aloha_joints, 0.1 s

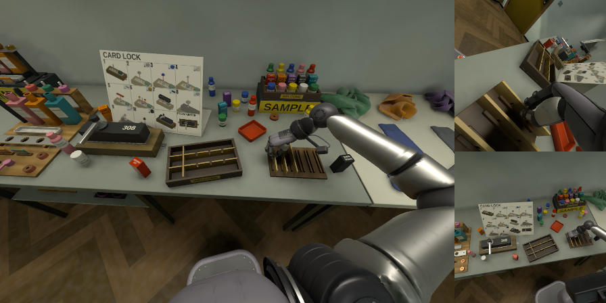R joints 120 84 61 106 -56 -69 -59, 420 -260 38, 0 0 -100, 28 96 0, 0, tips 13 33 104, 20 44 106, 5 44 105, -8 32 49. Torso joints 626. Base. Head -13 52. Camera 124 -19 493, 61 -13 -78, -22 -98 0
[2.095, 1.472, 1.065, 1.858, -0.984, -1.197, -1.022, 0.00, 0.013, 0.033, 0.104, 0.020, 0.044, 0.106, 0.005, 0.044, 0.105, -0.008, 0.032, 0.049, 0.626, 0.000, 0.000, 0.000, -0.220, 0.901]

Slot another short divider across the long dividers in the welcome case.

[2.135, 1.450, 1.092, 1.858, -0.965, -1.242, -0.979, 0.00, 0.016, 0.060, 0.091, 0.016, 0.028, 0.098, 0.004, 0.032, 0.098, -0.008, 0.032, 0.050, 0.626, 0.000, 0.000, 0.000, -0.220, 0.901]
